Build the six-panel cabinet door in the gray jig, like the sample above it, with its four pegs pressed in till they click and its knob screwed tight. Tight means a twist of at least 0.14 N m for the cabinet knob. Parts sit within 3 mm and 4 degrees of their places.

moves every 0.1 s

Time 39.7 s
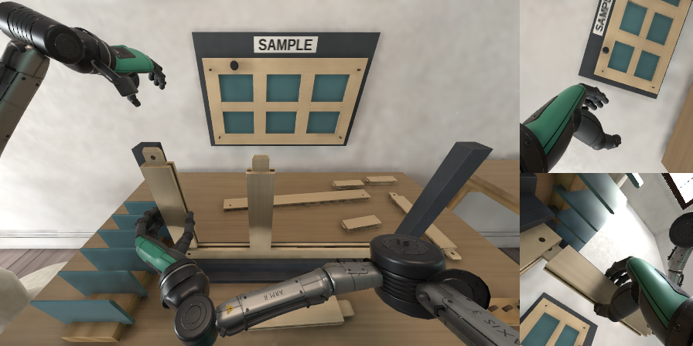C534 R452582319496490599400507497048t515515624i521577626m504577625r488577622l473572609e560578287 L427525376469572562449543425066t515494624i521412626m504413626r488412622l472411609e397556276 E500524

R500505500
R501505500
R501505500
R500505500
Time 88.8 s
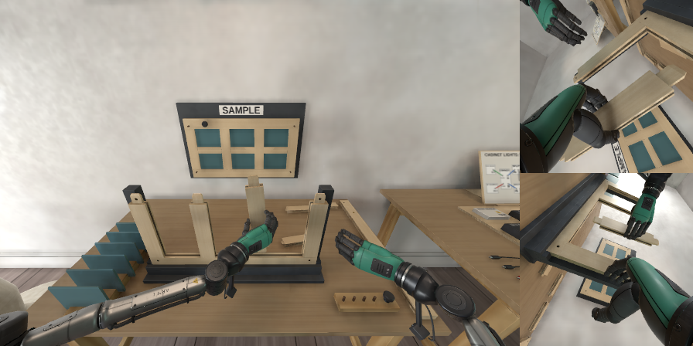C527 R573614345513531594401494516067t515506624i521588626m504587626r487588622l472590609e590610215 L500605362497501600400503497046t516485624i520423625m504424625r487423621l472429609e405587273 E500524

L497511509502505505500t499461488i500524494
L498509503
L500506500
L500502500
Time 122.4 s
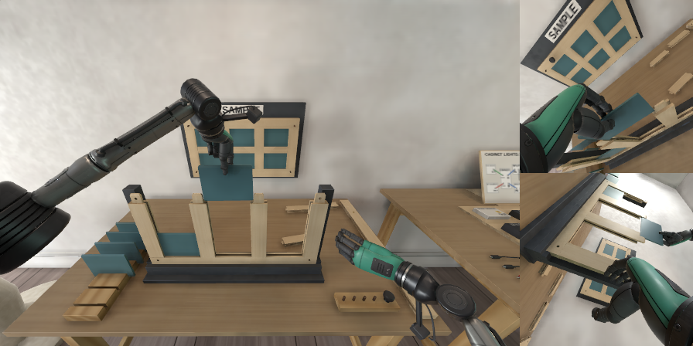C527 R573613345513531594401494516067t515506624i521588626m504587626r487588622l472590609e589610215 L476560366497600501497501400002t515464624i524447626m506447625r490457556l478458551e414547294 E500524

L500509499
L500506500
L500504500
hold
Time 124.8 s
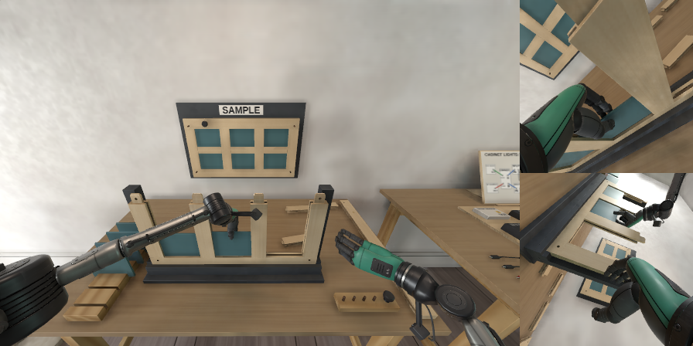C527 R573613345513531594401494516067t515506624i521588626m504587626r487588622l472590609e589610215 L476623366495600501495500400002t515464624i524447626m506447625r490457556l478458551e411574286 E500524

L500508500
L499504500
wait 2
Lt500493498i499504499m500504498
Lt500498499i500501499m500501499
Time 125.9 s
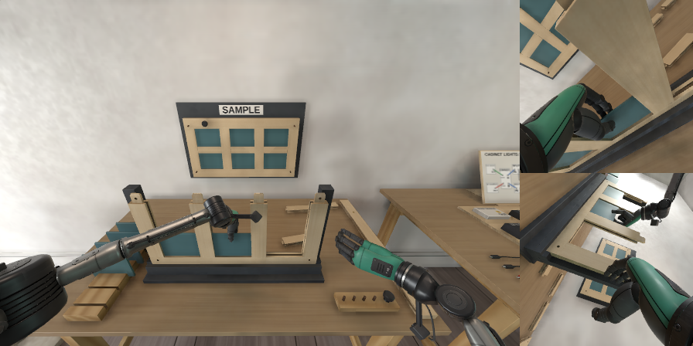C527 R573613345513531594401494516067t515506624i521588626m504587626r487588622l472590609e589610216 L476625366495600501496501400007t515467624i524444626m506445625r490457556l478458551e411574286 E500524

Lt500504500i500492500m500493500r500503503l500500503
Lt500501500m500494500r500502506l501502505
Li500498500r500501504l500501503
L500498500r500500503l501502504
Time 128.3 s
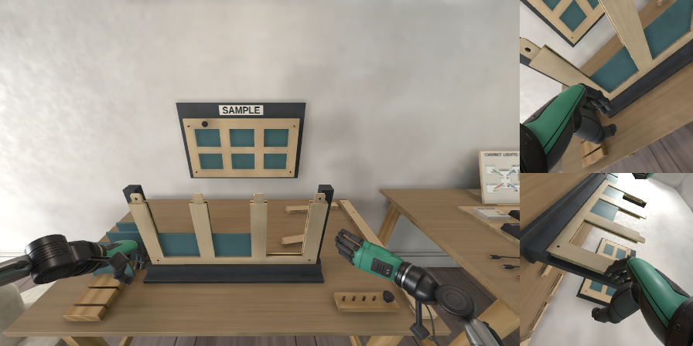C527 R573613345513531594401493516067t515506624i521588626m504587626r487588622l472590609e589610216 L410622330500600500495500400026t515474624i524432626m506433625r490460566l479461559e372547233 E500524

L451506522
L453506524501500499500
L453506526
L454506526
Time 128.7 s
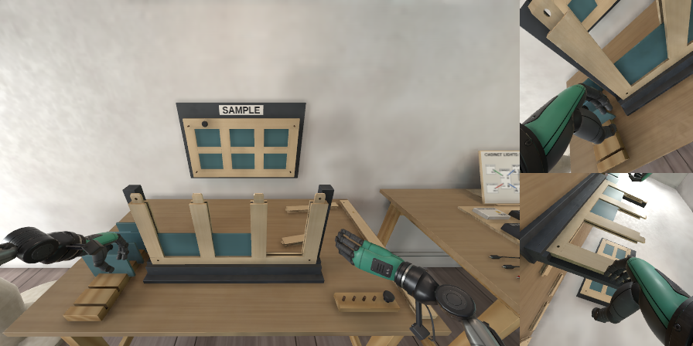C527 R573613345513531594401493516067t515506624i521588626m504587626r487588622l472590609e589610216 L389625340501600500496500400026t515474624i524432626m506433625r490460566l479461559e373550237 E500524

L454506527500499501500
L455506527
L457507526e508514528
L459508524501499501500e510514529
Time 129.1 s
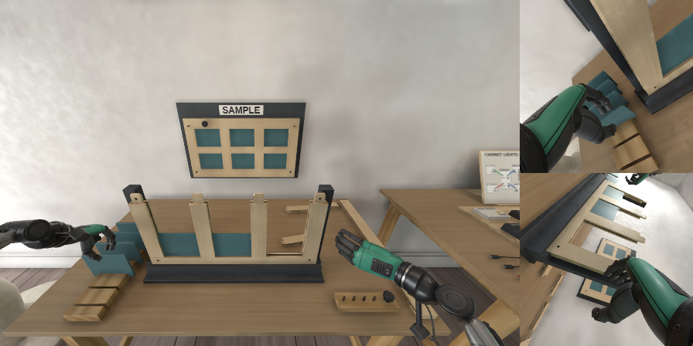C527 R573613345513531594401494516067t515506624i521588626m504587626r487588622l472590609e589610216 L369628352501600499496499400026t515474624i524432626m506433625r490460566l479461559e375557247 E500524

L467513520
L477520513
L488519507
L496514503
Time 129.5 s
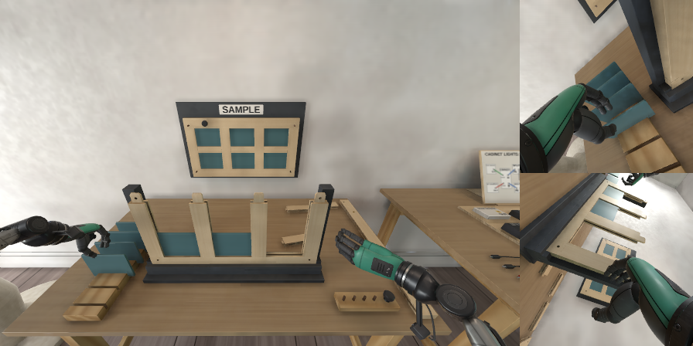C527 R573613345513531594401494516067t515506624i521588626m504587626r487588622l472590609e589610215 L358635358501600500497500400026t515474624i524432626m506433625r490460566l479461559e380563257 E500524

L500507500
hold
hold
L500500500
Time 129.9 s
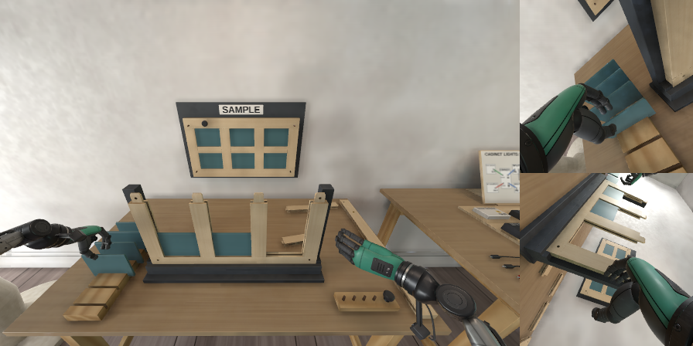C527 R573613345513531594401494516067t515506624i521588626m504587626r487588622l472590609e589610216 L358637358500600500497500400026t515474624i524432626m506433625r490460566l479461559e381564258 E500524

hold
L501501500
L501508501
L501515501499501500500t500496500i500504500m500503500
L502518501t500493500i500506500m500505500
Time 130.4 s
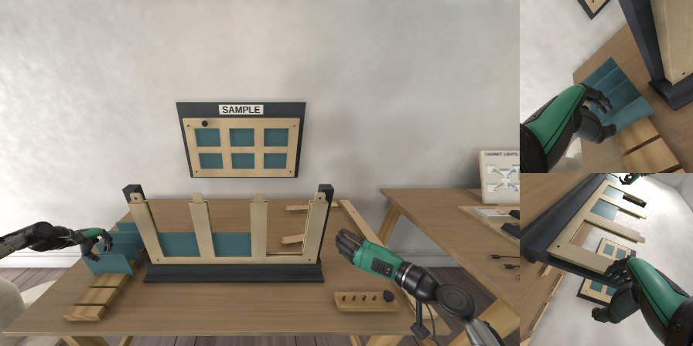C527 R573613345513531594401494516067t515506624i521588626m504587626r487588622l472590609e589610216 L359640358500600500497500400025t515473624i524433626m506433625r490460566l479461559e382566260 E500524

L502517501i500506500
L500510501t500495500i500507500m500505500
L500503500t500495500i500506500m500505500
Li500507499m500505500
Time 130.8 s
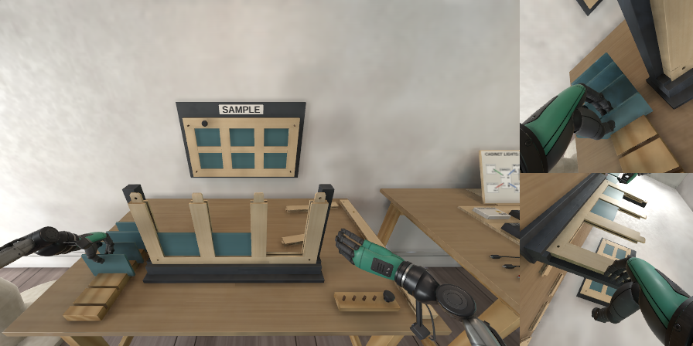C527 R573613345513531594401494516067t515506624i521588626m504587626r487588622l472590609e589610215 L359645359500600499496499400010t515466625i524442626m506440625r490460566l479461559e384568261 E500524

Lt500495500i500507499m500505500
Lt500495500i500506500m500505500
Lt500500499i499500500m500505500
Lt500500499i499500499m500505500
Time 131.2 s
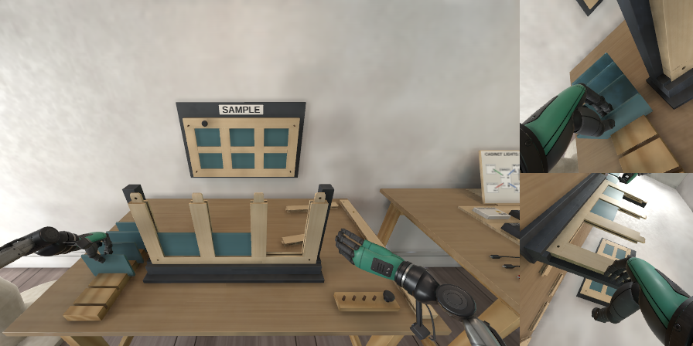C527 R573613345513531594401494516067t515506624i521588626m504587626r487588622l472590609e589610216 L359645359500600499496499400004t515464625i524445627m507445626r490460566l479461559e384568261 E500524

Lt501492498i499505498m500501499
Lt501486496i499507498m499502498r500500497l500500498
Lt501486496l501500497
L500499500i498507498r500500497
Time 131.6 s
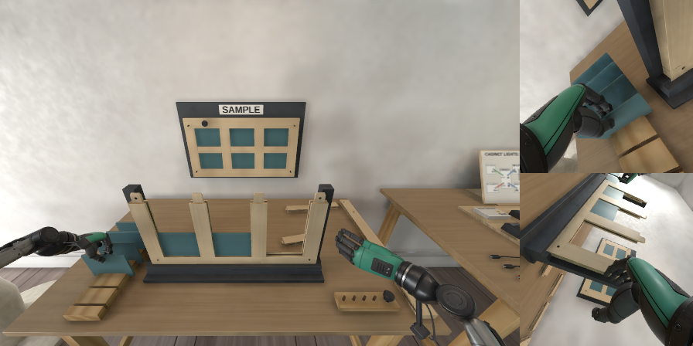C527 R573613345513531594401494516067t515506624i521588626m504587626r487588622l472590609e589610215 L359645359500600499496499400002t515463625i524446626m506445625r490460564l479461558e384568261 E500524

L500492500t501488497m500504498r500500497l501499497
L500484500i498508497
L501476499r500500497l500500498
L505471497r500500497l500500498
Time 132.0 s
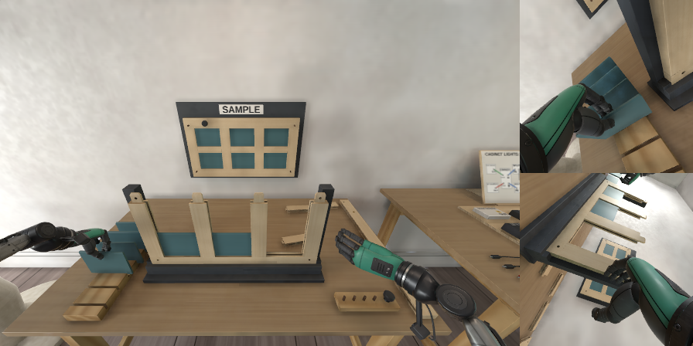C527 R573613345513531594401494516067t515506624i521588626m504587626r487588622l472590609e589610215 L359639358500600499496499400002t515463625i524446626m506445625r491460561l479460555e382566259 E500524

L516469493500499500500
L528470487500498499500r499499497l500499498
L535470483500498498500
L539470481500498498500
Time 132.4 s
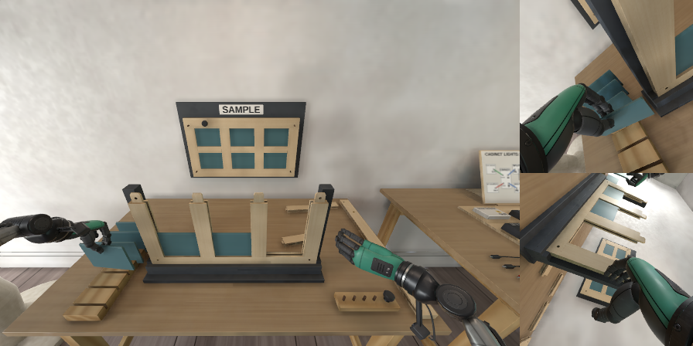C527 R573613345513531594401494516067t515506624i521588626m504587626r487588622l472590609e589610215 L369626354501600500499500400002t514463625i524447626m506445625r490459557l479459552e376557248 E500524

L541471481500497498500r500499499l500499499
L541471481500497498500
L541470483500498498500
L541470484500498498500r500499499
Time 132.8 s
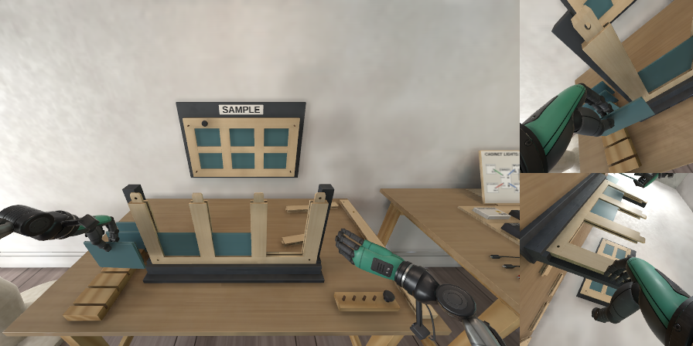C527 R573613345513531594401494516067t515506624i521588626m504587626r487588622l472590609e589610216 L387613346503600501503501400002t514463625i524447626m506445625r490458557l478458551e373549238 E500524

L542470487
L542469489499499499500
L543469492
L543469493499499500500
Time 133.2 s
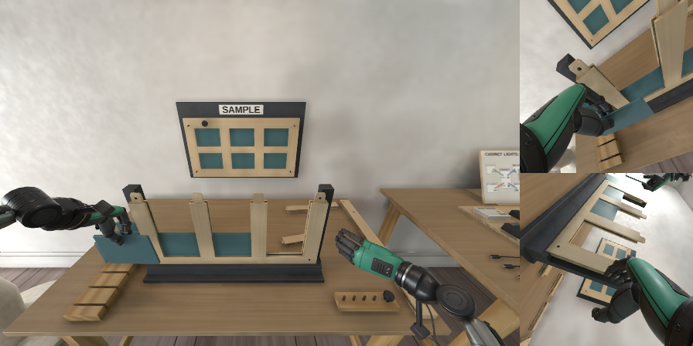C527 R573613345513531594401494516067t515506624i521588626m504587626r487588622l472590609e589610216 L405600340504600501505501400002t514463625i524447626m506445625r490458556l478458551e372547236 E500524

L544469495
L544469497
L544470499e506503528
L544470500499501500500e509504533
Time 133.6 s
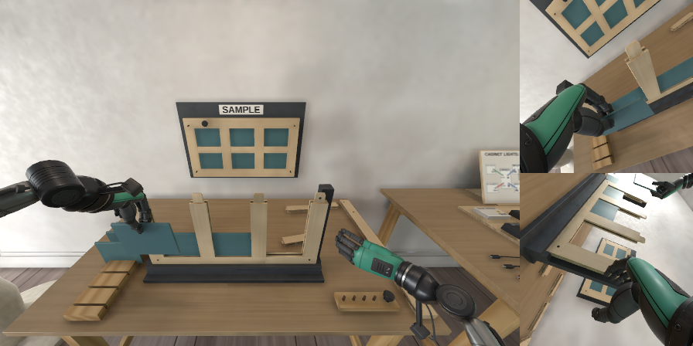C527 R573613345513531594401494516067t515506624i521588626m504587626r487588622l472590609e589610216 L422589339503600501506501400002t514463625i524447626m506445625r490458556l478458551e374549245 E500524

L544469502e513505539
L544471502499501501500e516505541
L544470503499501501500t503488497r500499500e520503544
L544470504499501501500e524498544
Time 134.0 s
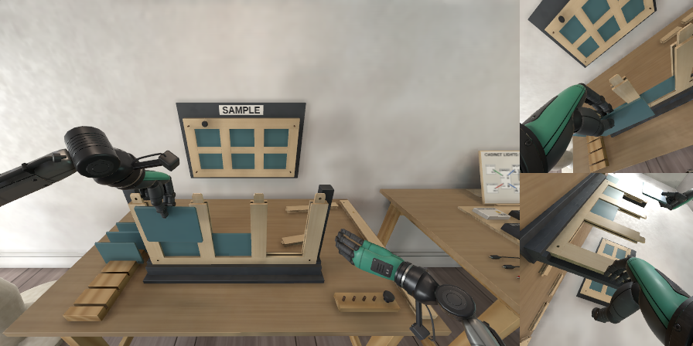C527 R573613345513531594401494516067t515506624i521588626m504587626r487588622l472590609e589610216 L444574340502600500505500400002t514463625i524447626m506445625r490457556l478458551e381551262 E500524

L545472505499502501500e527495543
L545471507
L545474507499501501500
L546474508499501501500
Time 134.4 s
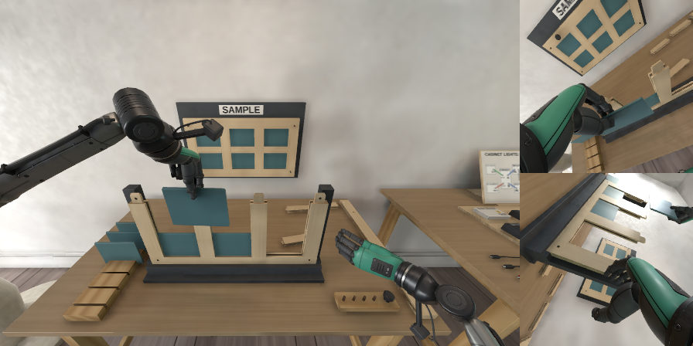C527 R573613345513531594401494516067t515506624i521588626m504587626r487588622l472590609e589610215 L463562342501600498503498400002t515463626i524447626m506445625r490457556l478458551e394548281 E500524

L547475510500502501500
L547477511
L547479513501501500500e542480523
L547482514501502500500
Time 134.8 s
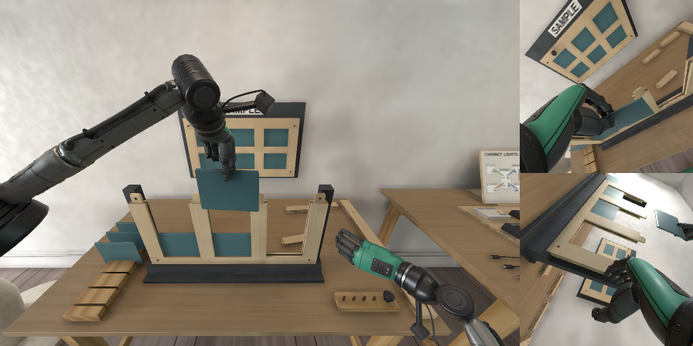C527 R573613345513531594401494516067t515506624i521588626m504587626r487588622l472590609e589610215 L484552347499600498501498400002t515463626i524447626m506445625r490457556l478458551e413541294 E500524

L547484517
L547489519501501500500
L548492522
L547494523501502499500
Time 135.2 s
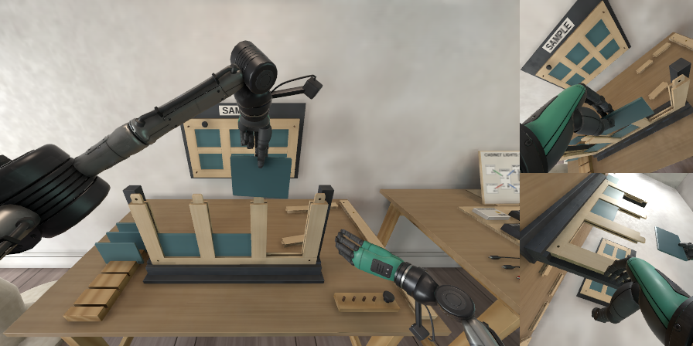C527 R573614345513531594401494516067t515506624i521588626m504587626r487588622l472590609e589610216 L505547356499600498499498400002t515463626i524447626m506445625r490457556l478458551e434534300 E500524

L546495523502502499500
L542497522502501499500
L532504517
L520511511502501499500e517498498
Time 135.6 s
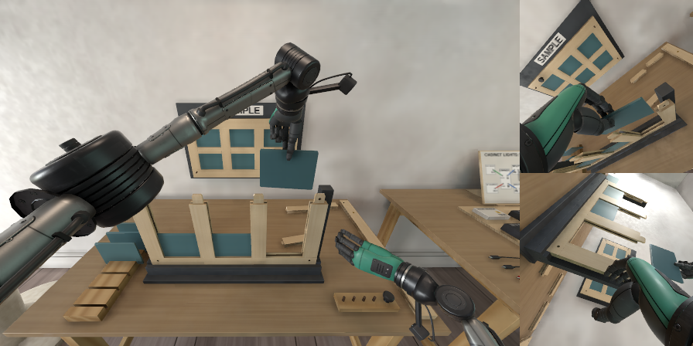C527 R573614345513531594401493516067t515506624i521588626m504587626r487588622l472590609e589610216 L522547364499600498497498400002t515463626i524447626m506445625r490457556l478458551e454531299 E500524

L508512506e503497500
L500510503e496499501
L498506501e495501501
hold
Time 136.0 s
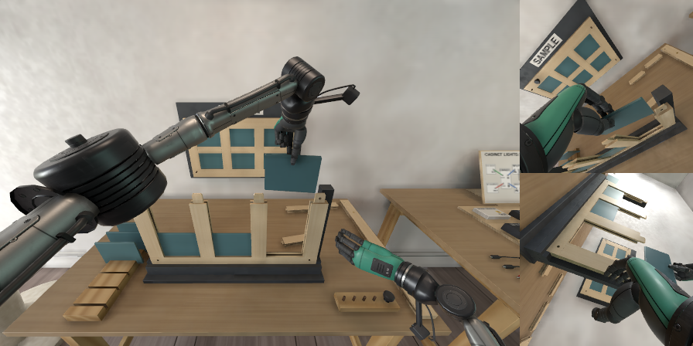C527 R573613345513531594401494516067t515506624i521588626m504587626r487588622l472590609e589610215 L525551366500600500496500400002t515463626i524447626m506445625r490457556l478458551e454530299 E500524

hold
hold
L500500500499496500500
L500501499499493500500e506494498
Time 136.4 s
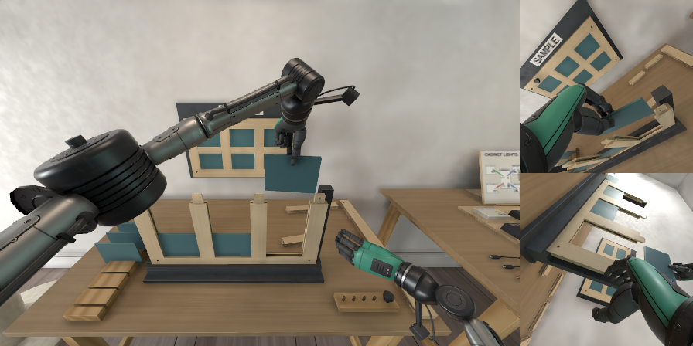C527 R573613345513531594401494516067t515506624i521588626m504587626r487588622l472590609e589610216 L525551366500600499499499400002t515463626i524447626m506445625r490457556l478458551e455530299 E500524

L501505499499492500500
L500510499499493500500e503496499
L500516499499496500500e498499500
L499518500e496503502
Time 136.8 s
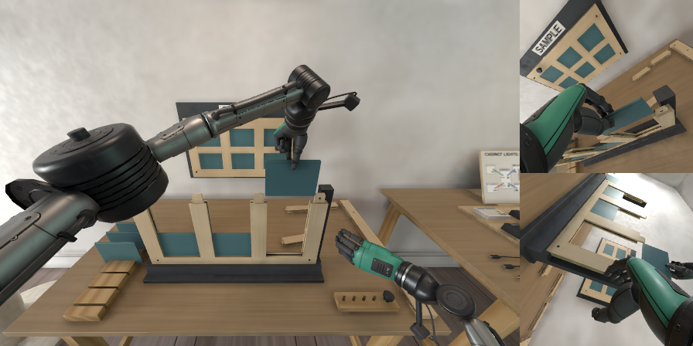C527 R573613345513531594401493516067t515506624i521588626m504587626r487588622l472590609e589610215 L525555365500600498508498400002t515463626i524447626m506445625r490457556l478458551e455528298 E500524

L499515500
L499510500t504488496i498508497
L500509500
L500507500
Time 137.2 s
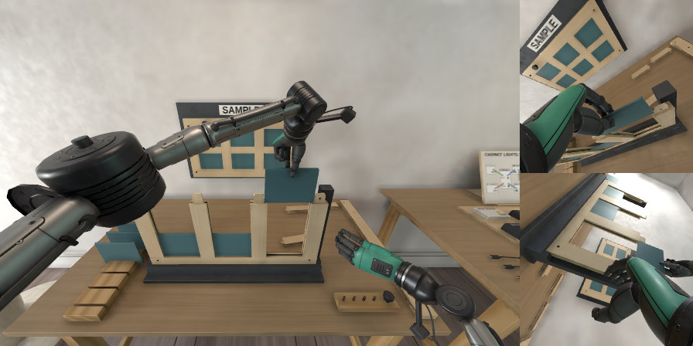C527 R573613345513531594401494516067t515506624i521588626m504587626r487588622l472590609e589610215 L525561365500600498508498400002t515463625i524447626m506445625r490457556l478458551e454531299 E500524

L500505499
L500503499
L500501500
hold
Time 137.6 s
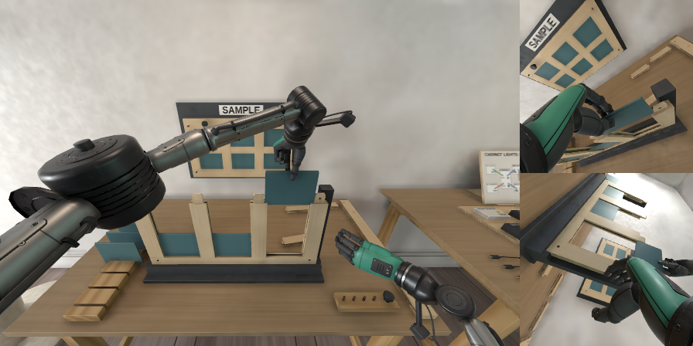C527 R573613345513531594401494516067t515506624i521588626m504587626r487588622l472590609e589610215 L525563365500600498508498400002t515463625i524447626m506445625r490457556l478458551e454531299 E500524

L500500500
hold
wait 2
L499509500
L499519500
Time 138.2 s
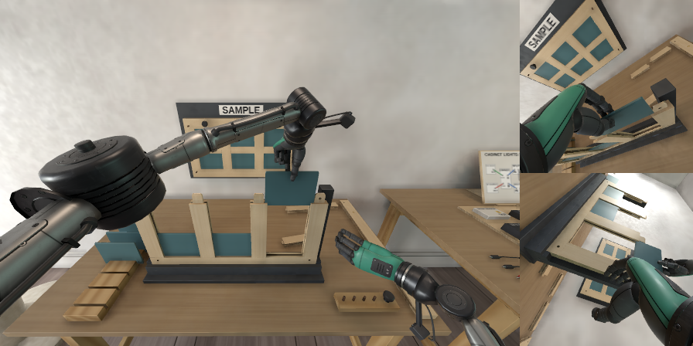C527 R573613345513531594401493516067t515506624i521588626m504587626r487588622l472590609e589610216 L525565365500600498508498400002t515463625i524447626m506445625r490457556l478458551e453532300 E500524

L500530500
L500537500
L500540500499500500500e495518502
L500540500e496516501
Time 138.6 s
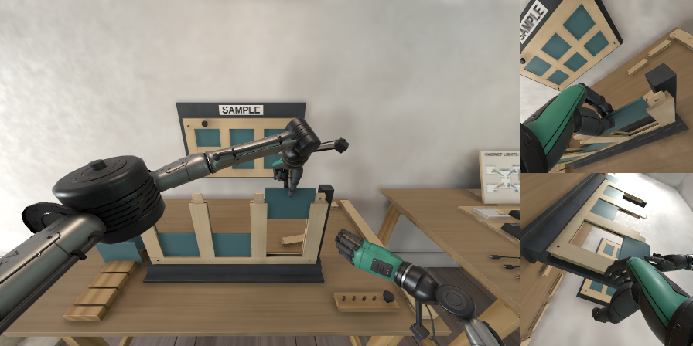C527 R573613345513531594401493516067t515506624i521588626m504587626r487588622l472590609e589610215 L525580365500600497508497400002t515463625i524447626m506445625r490457556l478458551e451540301 E500524

L499540500e496517501
L499539500e498518501
L500540500e499519500
L500539500e499518499
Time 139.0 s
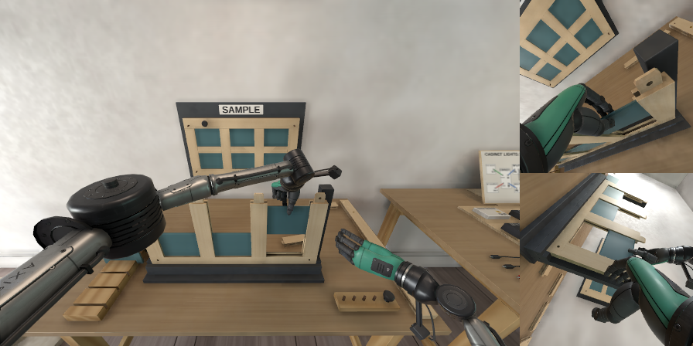C527 R573613345513531594401493516067t515506624i521588626m504587626r487588622l472590609e589610215 L525598365500600497508497400002t515463625i524447626m506445625r490457556l478458551e451547301 E500524

L500540500e499518498
L499539500499500499500e503518499
L500535500e503517498
L500530500e503514498
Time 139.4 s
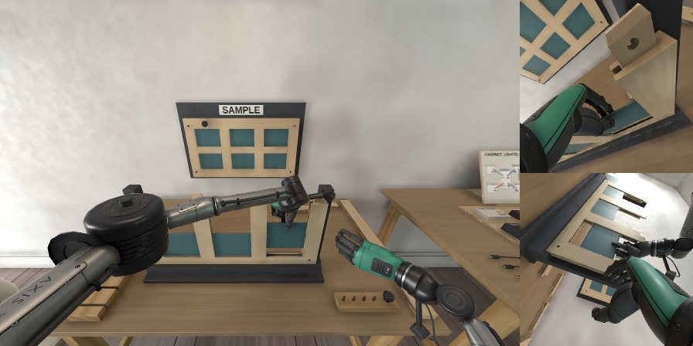C527 R573613345513531594401494516067t515506624i521588626m504587626r487588622l472590609e589610215 L525615366501600496508496400002t515463625i524447626m506445625r490457556l478458551e452555301 E500524

L500523499
L500516499
L500511500
L500510500
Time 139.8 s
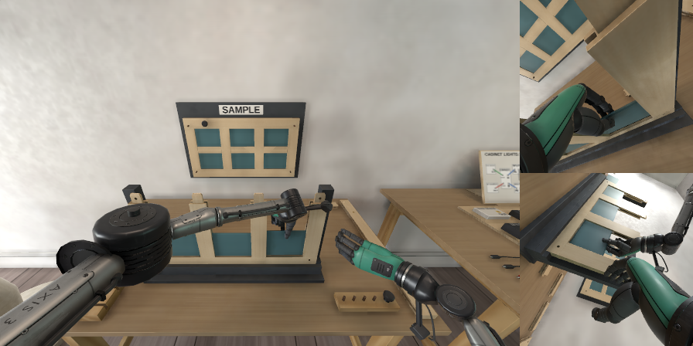C527 R573613345513531594401493516067t515506624i521588626m504587626r487588622l472590609e589610215 L525623365501600496508496400002t515463625i524447626m506445625r490457556l478458551e452559300 E500524

L500507500
L500504500
hold
hold
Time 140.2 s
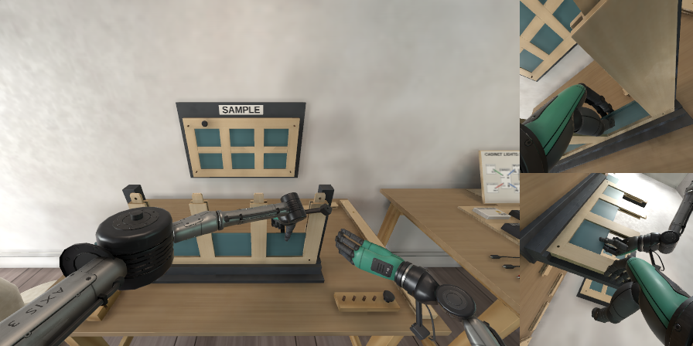C527 R573613345513531594401494516067t515506624i521588626m504587626r487588622l472590609e589610215 L525625365501600496508496400002t515463625i524447626m506445625r490457556l478458551e453560300 E500524

L499500499
hold
Lt502491497i498506498m500503499
L500500500t501497499i499502499m500501499
Lt500501500i500499500m500499500
Lt500501500i500499500m500499500
Lt500502500i500498500m500498500
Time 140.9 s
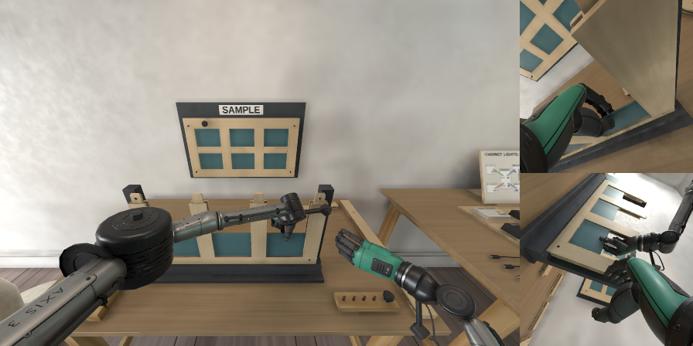C527 R573613345513531594401494516067t515506624i521588626m504587626r487588622l472590609e589610215 L525625365501600496508496400005t515464625i524445626m507444626r490457556l478458551e453560300 E500524

Lt500502500i500498500m500497500
Lt500505500i500494500m500495500r500501501l500501501
Lt500505500i500492500m500494500r500500503l500502504
Lt500503499i500494499r500501504l500501503
